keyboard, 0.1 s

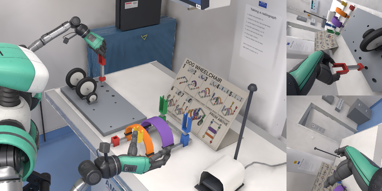R 64 722 897, 42 -11 90, 89 21 -40, 96, tips 15 -12 123, 21 106 124, 4 106 125, -13 107 122, -28 104 102. L -179 842 1766, 37 85 37, -71 0 70, 17, tips 15 -24 124, 15 -69 126, 6 -44 67, -10 -41 59, -21 -39 54. Base. Camera 1066, 3 52 85, 100 -5 0

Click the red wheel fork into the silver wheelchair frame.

L> d4 r3 s22 e1 x15 thumb 0 -2 0 index 0 2 -1 middle 0 0 -1 ring 0 0 -2 little 0 -1 -1
